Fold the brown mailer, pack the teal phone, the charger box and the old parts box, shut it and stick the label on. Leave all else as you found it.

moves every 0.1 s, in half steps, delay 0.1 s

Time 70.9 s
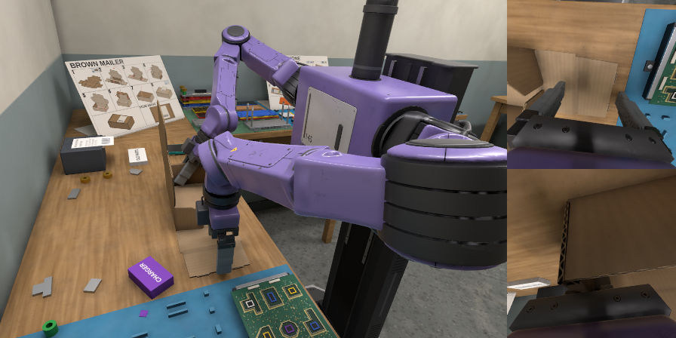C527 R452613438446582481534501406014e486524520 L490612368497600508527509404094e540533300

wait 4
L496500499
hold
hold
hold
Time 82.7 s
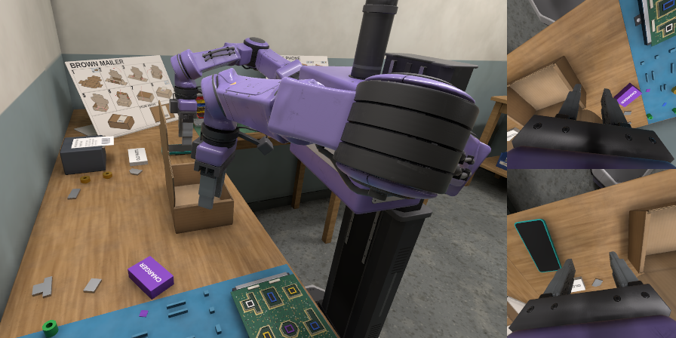C527 R452593470496600497535499406076e503532537 L484589378489599500468496405039e533524309

R459566648505508494509 L540482437493610486500
R467560626504508495500 L540480437493608486500
R474550603504506495504 L540482437493604486500
R483534570 L531486450496580489500e533520476
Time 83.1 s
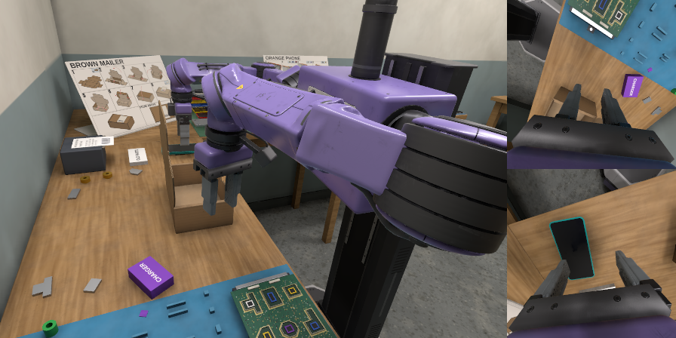C527 R445603492499600498531499405090e511552544 L491585368496600501420497440039e541529300

R491520539 L519492469498550493500e520514485
Le507508495
hold
hold
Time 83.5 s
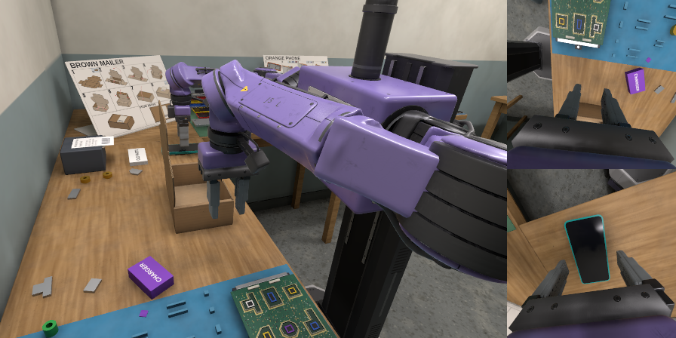C527 R444606499500600499530499404089e514557544 L494584363500600500406500465039e546532297

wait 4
L503500500
hold
hold
hold
